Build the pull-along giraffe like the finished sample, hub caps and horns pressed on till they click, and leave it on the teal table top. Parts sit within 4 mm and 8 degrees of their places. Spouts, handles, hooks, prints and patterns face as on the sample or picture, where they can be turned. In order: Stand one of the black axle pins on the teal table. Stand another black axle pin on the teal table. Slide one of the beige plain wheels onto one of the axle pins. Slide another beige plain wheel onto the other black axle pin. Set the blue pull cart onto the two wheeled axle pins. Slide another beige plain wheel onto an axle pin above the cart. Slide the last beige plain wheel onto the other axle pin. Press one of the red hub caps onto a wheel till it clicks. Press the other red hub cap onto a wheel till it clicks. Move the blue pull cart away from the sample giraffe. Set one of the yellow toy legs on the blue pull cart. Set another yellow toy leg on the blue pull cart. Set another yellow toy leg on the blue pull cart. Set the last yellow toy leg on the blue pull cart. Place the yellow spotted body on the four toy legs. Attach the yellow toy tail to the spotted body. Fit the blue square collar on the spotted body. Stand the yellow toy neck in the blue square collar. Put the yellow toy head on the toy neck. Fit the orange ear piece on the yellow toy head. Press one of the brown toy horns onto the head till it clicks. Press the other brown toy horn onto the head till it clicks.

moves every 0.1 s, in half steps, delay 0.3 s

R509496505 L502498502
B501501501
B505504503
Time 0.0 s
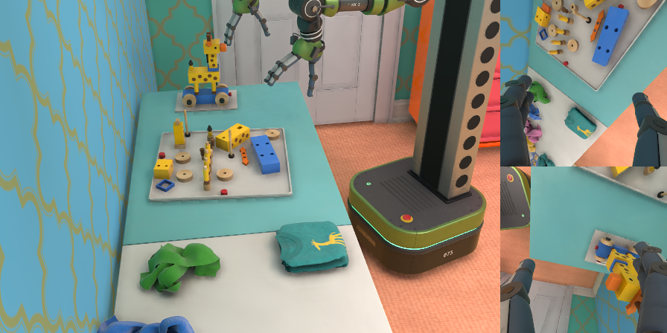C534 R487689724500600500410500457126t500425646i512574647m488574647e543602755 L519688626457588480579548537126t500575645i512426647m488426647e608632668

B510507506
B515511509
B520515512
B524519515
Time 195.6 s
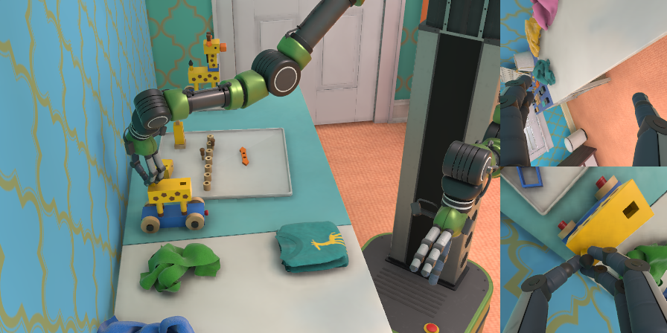C534 R423722562506600498582494443000t500492645i512513646m488501644e508664598 L580715464455566440540575553126t500575645i512426647m488426647e647695553

R504494501t500497500i500503500m500504500
R504484501t500496500i500504500m500505500
R502470500t500487500i500512500m500517502
R502456502t500487500i500509499m500518502
R502448502i500504500
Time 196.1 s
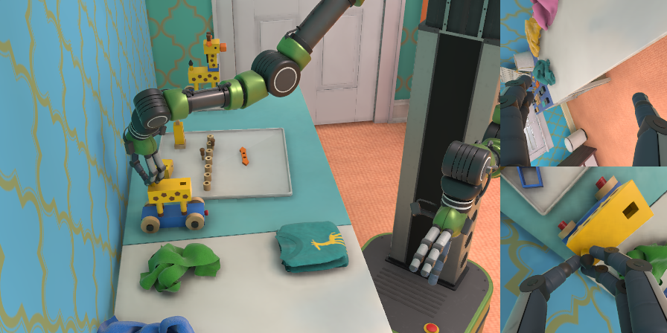C534 R423721562506600498582494443004t500489645i512517647m488504644e508664598 L580715464455566440540575553126t500575645i512426647m488426647e647695553

R503450508m500508501
R503458518t500495500i500502500m500507501
R504468542t500492501i500507500m500510501
R506478566
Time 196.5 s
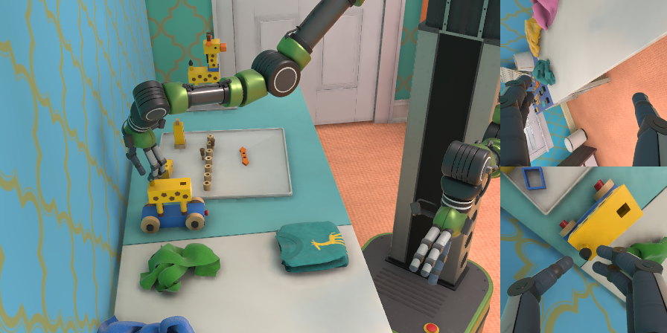C534 R423714562506600498582494443030t500476645i512525647m488521646e508664598 L580715464455566440540575553126t500575645i512426647m488426647e647695553

R507494590500500502500t500495500m500505500
R505512602501500504500
R505532604
R505548598503500504500
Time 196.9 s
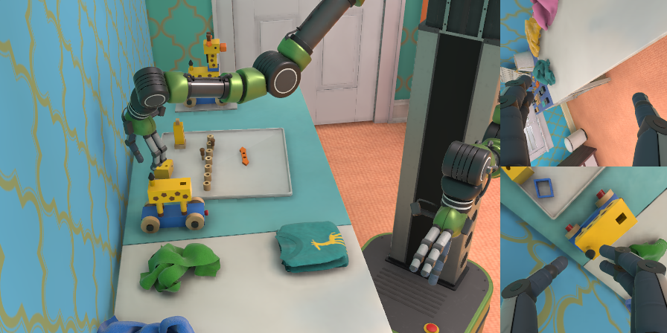C534 R423709570506600498582494443045t500469646i512530647m488530647e510669603 L580715464455566440540575553126t500575645i512426647m488426647e647695553

R505566588503500506500
R506580580
R506592570501500506500
R505600562
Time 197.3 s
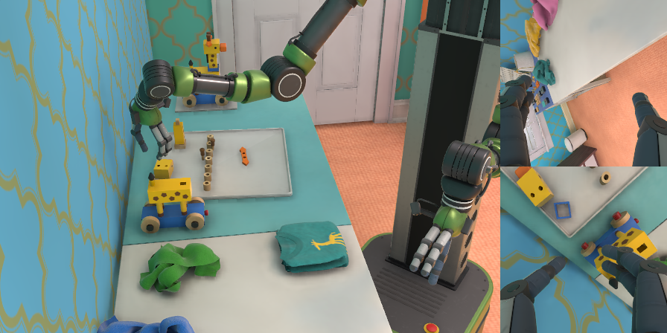C534 R424715588504600499582496443047t500467645i512532647m488531647e515676612 L580715464455566440540575553126t500575645i512426647m488426647e647695553

R505604548501502504500
R503600534503502504500
R503584518
R503562508
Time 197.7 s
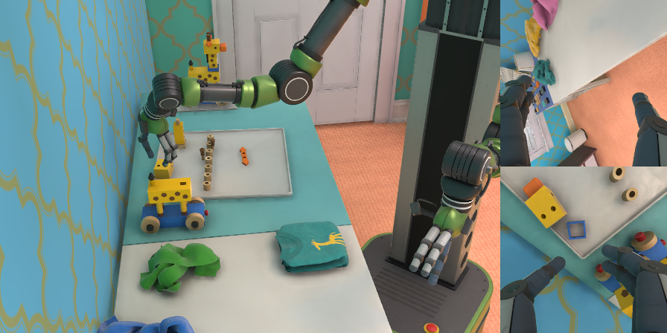C534 R424732600501600499582498443047t500467645i512532647m488531647e520681618 L580715464455566440540575553126t500575645i512426647m488426647e647695553

R503534504
R502514502
hold
hold
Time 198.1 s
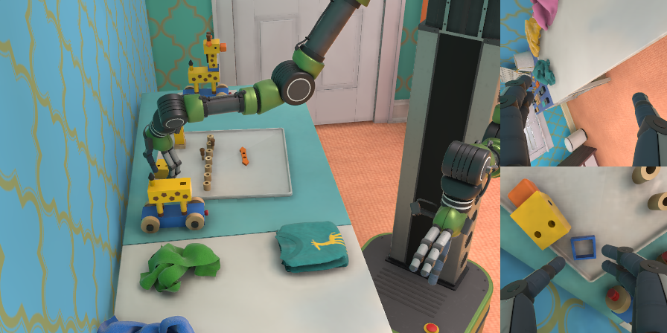C534 R424746603500600500582500442047t500467645i512532647m488531647e520682619 L580715464455566440540575553126t500575645i512426647m488426647e647695553

hold
R502504500498498502500
R502512500
R504522499500498500500
R504526499500498500500t500504500i500496500m500496500
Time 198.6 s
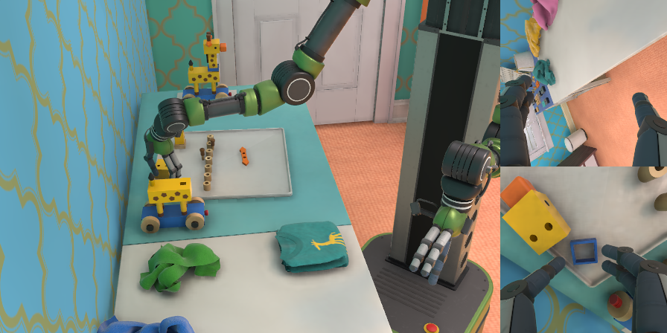C534 R424747603500600500582500442047t500467645i512532647m488531647e521682619 L580715464455566440540575553126t500575645i512426647m488426647e647695553

R502524500t500505500i500495500m500495500
R502518500i500495500m500495500
Rt500505500i500495500m500495500
Rt500505500i500495500m500495500
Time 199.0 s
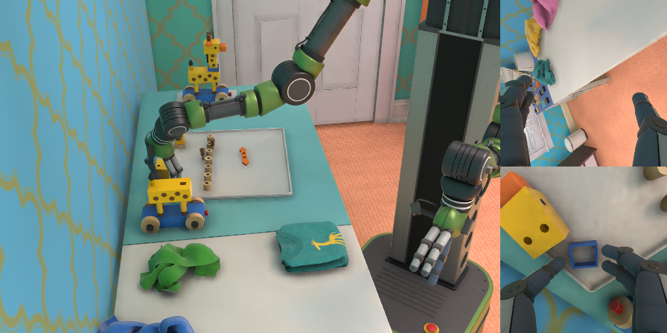C534 R424751603500600500582500443044t500469645i512530647m488530647e520682619 L580715464455566440540575553126t500575645i512426647m488426647e647695553

R502500502t500501500i500499500m500499500
Rt500504499i500497499m500497499
Rt500507498i500494498m500494498
Rt500509497i500493498m500493498
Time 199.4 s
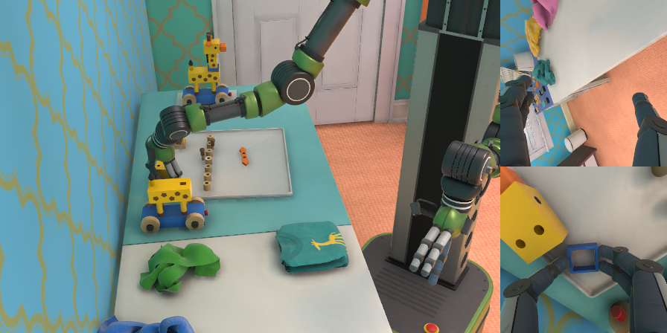C534 R424753603499600500583500444037t500472646i512526647m488526647e520682619 L580715464455566440540575553126t500575645i512426647m488426647e647695553

Ri500493498m500493498
R502496500
R502482500500504500500
R502468500498508502500
R504458497497520507500
R506460497496532511500
R508466497496542513500
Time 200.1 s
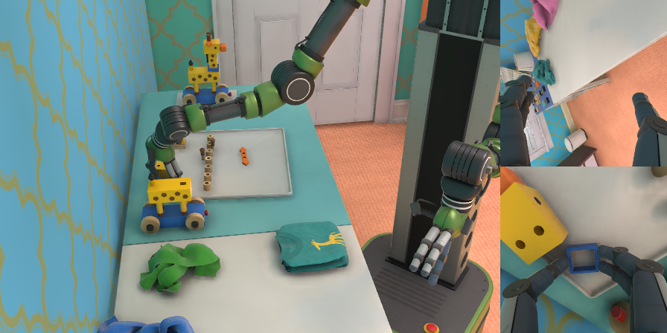C534 R424752603499600500582500443035t500473645i512526646m488526646e520682619 L580715464455566440540575553126t500575645i512426647m488426647e647695553

R508472497494544515500
R506476497494544515500
R505476495492544513500
R505476495490544514500
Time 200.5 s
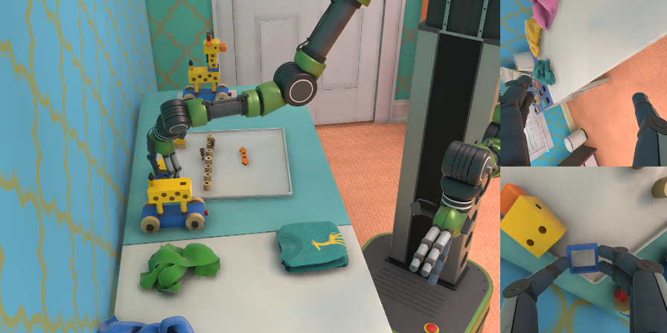C534 R425746602493600498569503428035t500473645i512526646m488526646e523683618 L580715464455566440540575553126t500575645i512426647m488426647e647695553

R507476495490544512500
R507476495488544512500
R507476495488544512500
R509478493486544512500
